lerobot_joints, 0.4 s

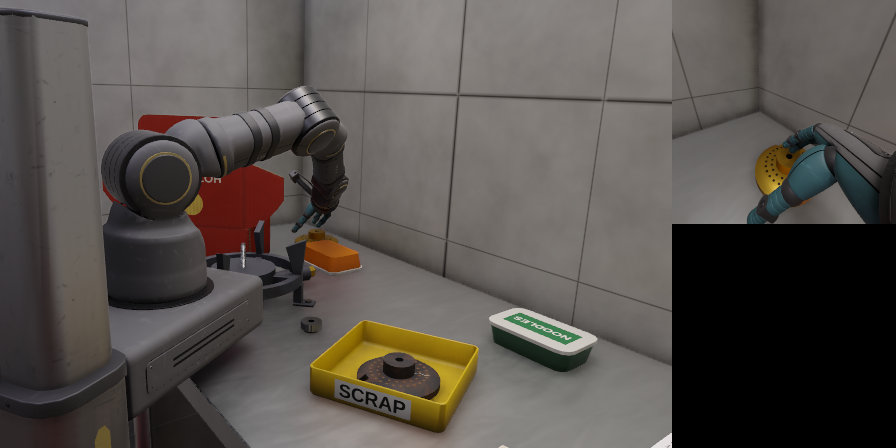R joints 30 71 45 69 -5 13 0, 686 74 58, 9 62 -78, 99 -15 0, 81, tips 12 -9 104, 18 85 105, 3 88 105. Torso joints 572. Base. Camera -499 -486 386, 90 37 -24, 38 -92 3
{"j1.pos": 30.3, "j2.pos": 71.4, "j3.pos": 45.4, "j4.pos": 68.7, "j5.pos": -5.1, "j6.pos": 12.6, "j7.pos": 0.5, "grip.pos": 100, "thumb_x.pos": 12.4, "thumb_y.pos": -9.5, "thumb_z.pos": 103.6, "index_x.pos": 17.7, "index_y.pos": 85.0, "index_z.pos": 105.0, "middle_x.pos": 3.4, "middle_y.pos": 87.8, "middle_z.pos": 105.0, "t1.pos": 572.1, "forward.pos": 0.0, "left.pos": 0.0, "turn_left.pos": 0.0}

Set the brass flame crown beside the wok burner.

{"j1.pos": 17.0, "j2.pos": 78.0, "j3.pos": 34.4, "j4.pos": 47.1, "j5.pos": -4.9, "j6.pos": 18.3, "j7.pos": 7.9, "grip.pos": 70, "thumb_x.pos": 12.4, "thumb_y.pos": 4.6, "thumb_z.pos": 104.4, "index_x.pos": 17.7, "index_y.pos": 72.9, "index_z.pos": 105.4, "middle_x.pos": 3.3, "middle_y.pos": 74.5, "middle_z.pos": 105.0, "t1.pos": 572.1, "forward.pos": -0.1, "left.pos": 0.1, "turn_left.pos": 0.0}
